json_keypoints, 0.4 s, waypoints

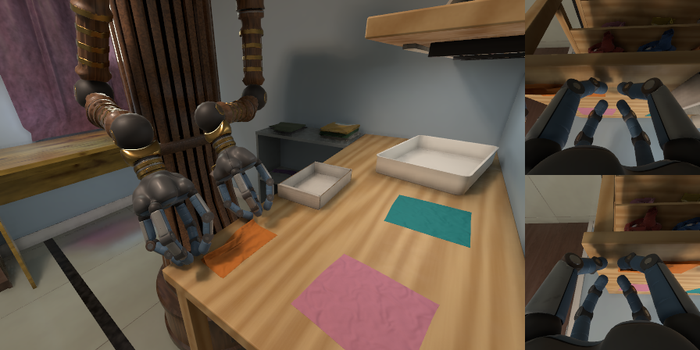R 437 -348 835, 57 -1 -82, 57 72 39, 33, tips 0 -26 179, 26 0 179, 0 26 178, -26 0 179. L 432 -136 836, 57 0 -82, -59 70 -41, 32, tips 0 26 179, 26 0 179, 0 -26 179, -25 0 179. Base. Camera 825 -540 1178, -62 68 -40, 75 66 -4
{"right": {"points": [368.6, -346.4, 933.9, 421.5, -366.7, 824.9, 451.9, -328.4, 845.4], "thumb": [0.0, -26.3, 179.1], "index": [25.9, 0.1, 179.0], "middle": [-0.2, 26.3, 178.5], "ring": [-25.8, 0.0, 178.6]}, "left": {"points": [363.6, -136.1, 934.8, 417.0, -117.8, 825.7, 447.6, -154.1, 847.1], "thumb": [0.0, 25.8, 178.9], "index": [26.0, 0.0, 179.0], "middle": [0.1, -25.8, 178.9], "ring": [-25.4, -0.3, 178.8]}, "base": [0.0, 0.0, 0.000]}

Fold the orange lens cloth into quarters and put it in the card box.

{"right": {"points": [341.2, -363.0, 958.2, 394.3, -383.2, 849.2, 424.6, -344.9, 869.7], "thumb": [0.0, -26.1, 178.6], "index": [25.8, -0.1, 179.0], "middle": [-0.2, 26.2, 178.5], "ring": [-25.9, -0.1, 178.6]}, "left": {"points": [335.3, -121.7, 960.1, 388.8, -103.6, 851.1, 419.2, -139.5, 872.2], "thumb": [0.0, 26.2, 178.9], "index": [25.8, 0.0, 179.0], "middle": [0.1, -25.6, 178.9], "ring": [-25.5, -0.4, 178.8]}, "base": [0.2, -0.1, 0.000]}
